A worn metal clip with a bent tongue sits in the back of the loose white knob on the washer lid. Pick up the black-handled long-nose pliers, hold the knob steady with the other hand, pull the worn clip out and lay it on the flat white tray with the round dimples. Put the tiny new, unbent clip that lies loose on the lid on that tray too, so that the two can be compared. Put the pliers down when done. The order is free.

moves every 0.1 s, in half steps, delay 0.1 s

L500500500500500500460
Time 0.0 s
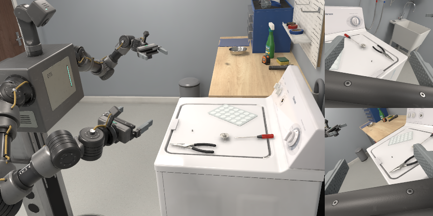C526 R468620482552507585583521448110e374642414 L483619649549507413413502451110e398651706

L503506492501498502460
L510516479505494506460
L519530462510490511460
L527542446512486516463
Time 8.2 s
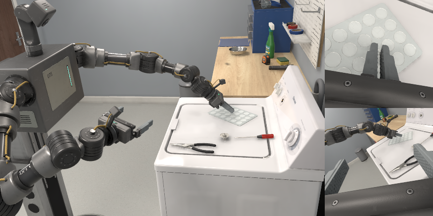C526 R468620482552507585583521448110e374642414 L575690606574567493490500400006e471627643

L500516500500500500500
hold
hold
hold
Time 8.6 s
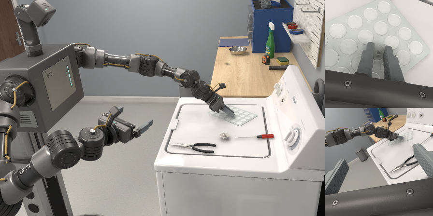C526 R468620482552507585583521448110e374642414 L575693607574567493490500400017e471629642

hold
hold
L496484500
L489468496500502500540
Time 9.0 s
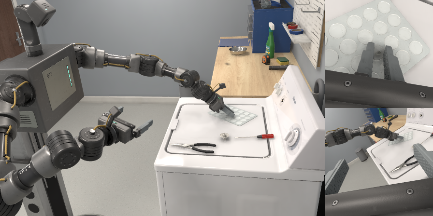C526 R468620482552507585583521448110e374642414 L575693607574567493490500400017e471628643

L479446486501506502540
L469440469502512504540
L456444435501522506540
L450460404502532508528
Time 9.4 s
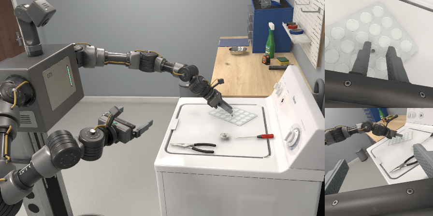C526 R468620482552507585583521448110e374642414 L571683602573568489485501401041e471622648

L447474384505540511500
L446480377505542511500
L444486378506544513500
L446488382504544513500
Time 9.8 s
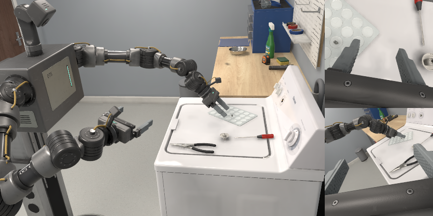C526 R468620482552507585583521448110e374642414 L560678580563573474460502408062e473618642

L452492394504540512500
L459500404503536510500
L475516427504526507500
L488530448503516505500
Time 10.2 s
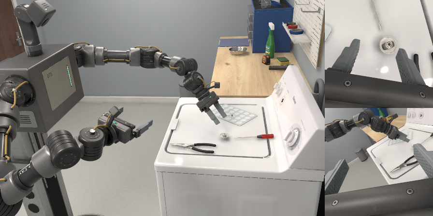C526 R468620482552507585583521448110e374642414 L552677560549578461438500422062e475616630

L500534473501508502500
L503528487
L504516498
hold
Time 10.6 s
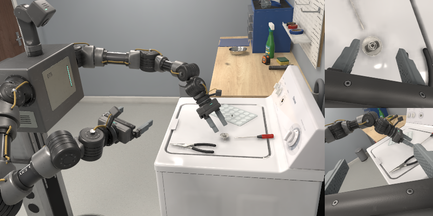C526 R468620482552507585583521448110e374642414 L551683555546579459434500425062e475618625

hold
hold
hold
hold
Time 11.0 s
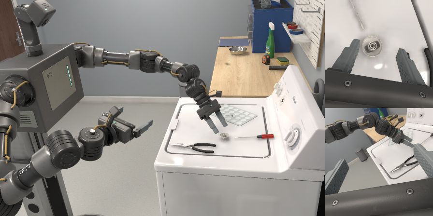C526 R468620482552507585583521448110e374642414 L551683555546579459434500425062e475618625

hold
hold
hold
hold
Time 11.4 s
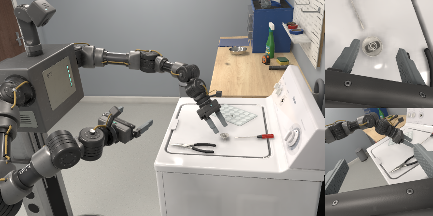C526 R468620482552507585583521448110e374642414 L551683555546579459434500425062e475618625

hold
hold
hold
hold
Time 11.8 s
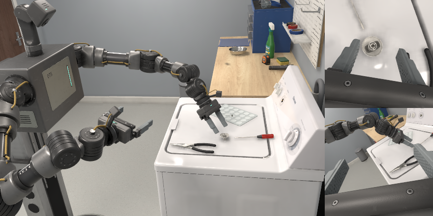C526 R468620482552507585583521448110e374642414 L551683555546579459434500425062e475618625

hold
hold
hold
hold
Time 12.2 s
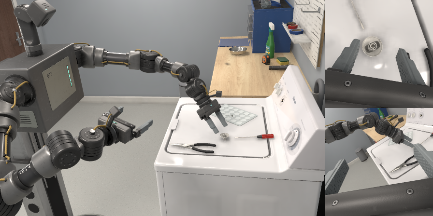C526 R468620482552507585583521448110e374642414 L551683555546579459434500425062e475618625

L503502501500500500494
L511510504
L520522504
L524536499500502500500
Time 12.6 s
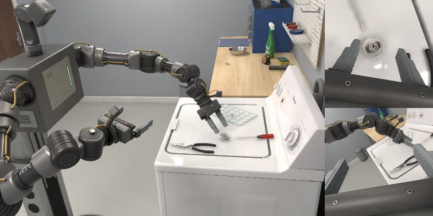C526 R468620482552507585583521448110e374642414 L553684555546579459434500425056e475619623

L522542496
L515540495
L509528496
L504514498
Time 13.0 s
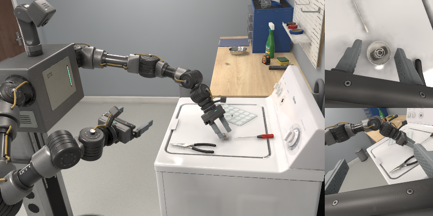C526 R468620482552507585583521448110e374642414 L557692555546579459433500426056e473623615

hold
hold
L500500500500500500478
hold
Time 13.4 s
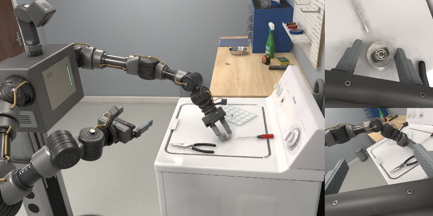C526 R468620482552507585583521448110e374642414 L557693555546579459433500426056e473623614

hold
hold
hold
hold
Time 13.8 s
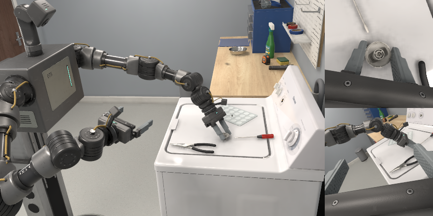C526 R468620482552507585583521448110e374642414 L557693554546579459433500426040e473623614

L500498500500500500493
L500498500500500500504
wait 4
L500500500500492500500
L500498500500484500500
L503496501500472500500
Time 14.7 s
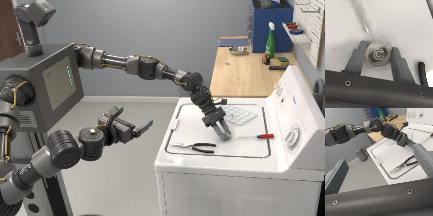C526 R468620482552507585583521448110e374642414 L557693554548579461437500423040e473623614

L504494503500462500500
L501496502500452500500
L500496500500448500500
L500500500500448500500
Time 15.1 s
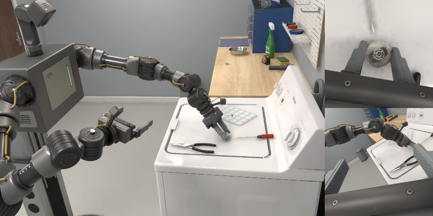C526 R468620482552507585583521448110e374642414 L557692555557579476462499408040e473624612

L501502502500452500500
L499506503502460499500
L499504503502468499500
L499504503500476500500
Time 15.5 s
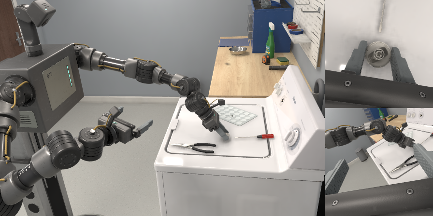C526 R468620482552507585583521448110e374642414 L557693555561579493489500401040e471625603

L499502503500484500518
L498502501500492500500
hold
hold
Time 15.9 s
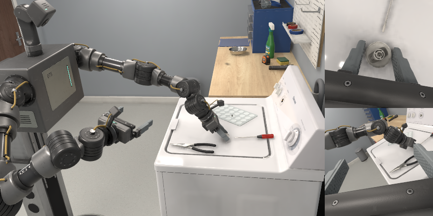C526 R468620482552507585583521448110e374642414 L557693555562579498497500400058e470625599

hold
hold
L500496500500500500504
L496482500
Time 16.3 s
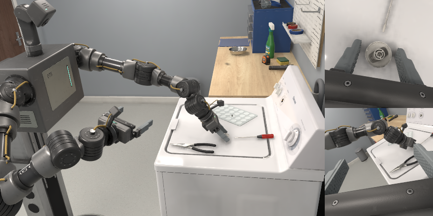C526 R468620482552507585583521448110e374642414 L557693555561579498497500400062e470625599

L489466501500502500500
L487456502500514500500
L488456504500530500500
L492470506500546500500
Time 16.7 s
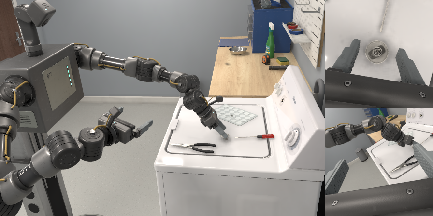C526 R468620482552507585583521448110e374642414 L555686555561579492488500401062e473621608

L496486506500556500500
L498494505500558500500
L500496504500554500500
L499496503498546501500
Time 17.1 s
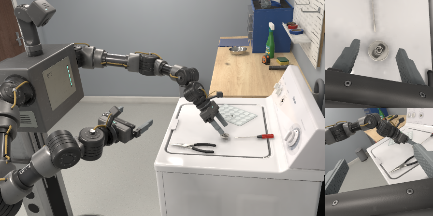C526 R468620482552507585583521448110e374642414 L555684556555579471453500412062e474620621

L499496503498536501500
L498496501500526500500
L498498501500518500500
hold
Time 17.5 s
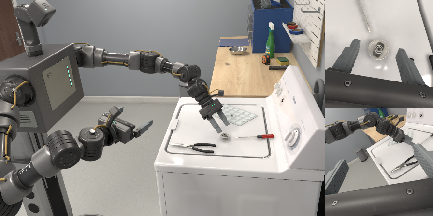C526 R468620482552507585583521448110e374642414 L554683556548579461436500423062e475618623

hold
L501498502500500500500
hold
hold
hold
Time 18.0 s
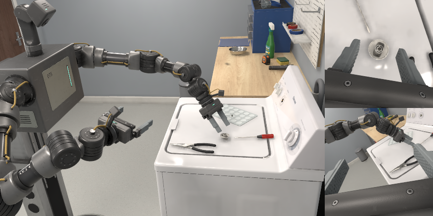C526 R468620482552507585583521448110e374642414 L555683557547579460435500424062e475618623

L503514496500498500494
L507528492
L509542487
L511542486500498500500
L509536491
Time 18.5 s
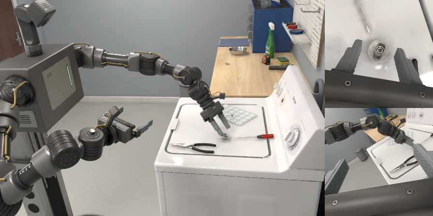C526 R468620482552507585583521448110e374642414 L556689555547579460436500423056e474622617

L506524495
L504514498
hold
hold
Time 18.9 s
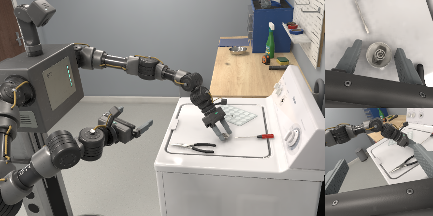C526 R468620482552507585583521448110e374642414 L557693554548579461437500423056e473623613

L500498500500500500478
hold
hold
hold
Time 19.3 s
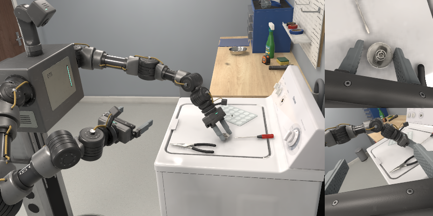C526 R468620482552507585583521448110e374642414 L557693554548579461437500423040e473623613

hold
hold
L499500498500500500493
L499500498500500500504
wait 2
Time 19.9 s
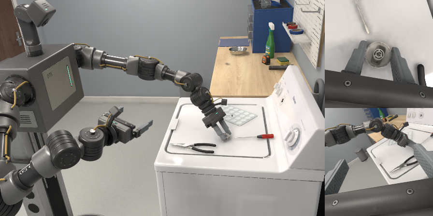C526 R468620482552507585583521448110e374642414 L557693554548579461437500423040e473623613

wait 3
R500506504499498498460 L498484501
R500514509499498494460 L497468499
R500524513498496492460 L489444496496500502500
R500532518497494490460 L473434491492498502500
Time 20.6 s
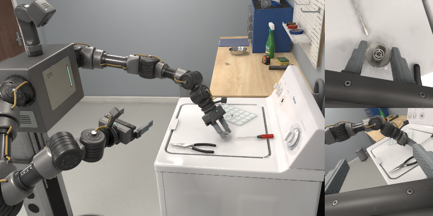C526 R468622484551506586584518449093e374643415 L556688553547579461437499423040e474621616

R500542522496492487467 L445430478482494504500
R500548527496492484500 L416442466475492508500
R500556531495490480500 L396456458470490511500
R499564534495488480500 L387468453467488510500
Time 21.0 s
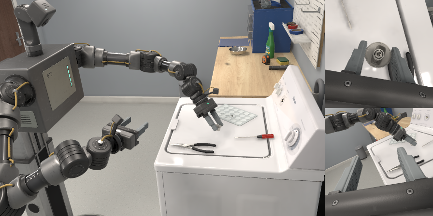C526 R468631488546503589588508453060e375648418 L542676548547574452441486420040e474621632

R500568536496488478500 L384478450465488511500
R502570535496488478500 L386480449463488511500
R501570538496488478500 L386482449463488511500e481548534
R500568536494488479500 L387480451463488511500
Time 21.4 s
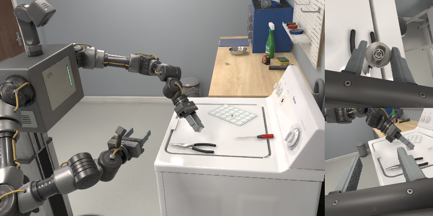C526 R468645495539499592592493461060e377654422 L520672538547565440450463422040e471630641

R500566536494488479500 L384480450461488512500
R502560535495490480500 L385480452461486512500
R503554534496492482500 L387480451461486512500
R503546534496492487500 L389480452462486510500
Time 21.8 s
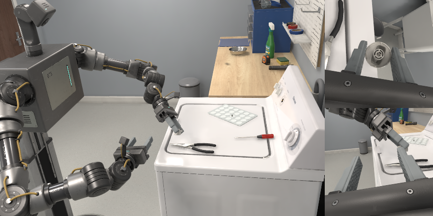C526 R469657502532498595592479468060e381658426 L498668529548552429461441430040e466642642

R504536531496494488500 L401480458464488509500
R504524531498496492500 L411482464469490509500
R506514530497498495500 L428486471475492508500
R507504528 L441488476480494505500
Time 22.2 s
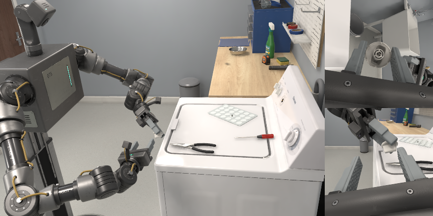C526 R470662508529497596592473471060e385660429 L481664522551539424470425441040e459655639

R506502521 L458492483486494503500
R504500513 L471494487489496501500
R501500506 L486498494494498501500
hold
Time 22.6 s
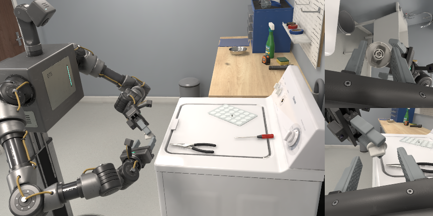C526 R471662511529498596592472472060e386661431 L474663519553534422473420446040e454663637

hold
hold
R505502515501500502494
R510502533
R516502550 L500498500
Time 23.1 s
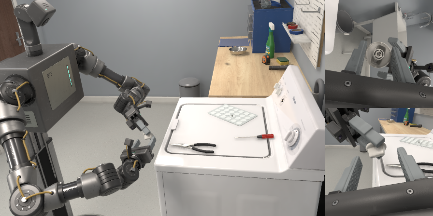C526 R471663513529498596592473472054e388662432 L474663519553534422473420447040e454663637

R516500555
R514500547
R510500533
R505500515
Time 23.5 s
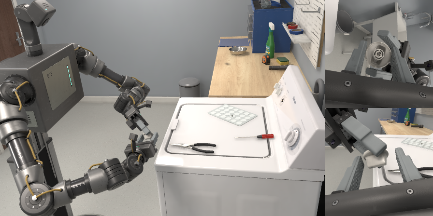C526 R474663523529498596592473472054e392664437 L474663519553534422473420447040e454663637

hold
hold
R498500501500498500460
R498500501500498500460
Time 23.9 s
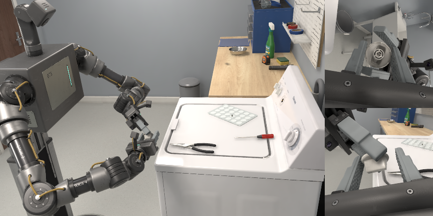C526 R474663524529498596592473472054e392664438 L474663519553534422473420447040e454663637

R500498500500500500460
R500500500500500500460
R504498498500502500490
R504498498500502500490
R504498498500502500490
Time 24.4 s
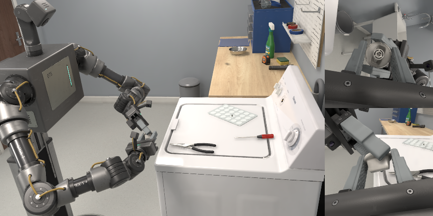C526 R474663524528498596592473472040e392664438 L475663519553534422473420447040e454663637

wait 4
L500500500500500500500
hold
hold
hold
L500500500
hold
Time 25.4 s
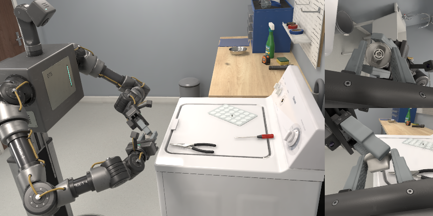C526 R474663524528498596592473472040e392664437 L475663519553534422473420447040e454663637

hold
hold
hold
L498500501500500500516
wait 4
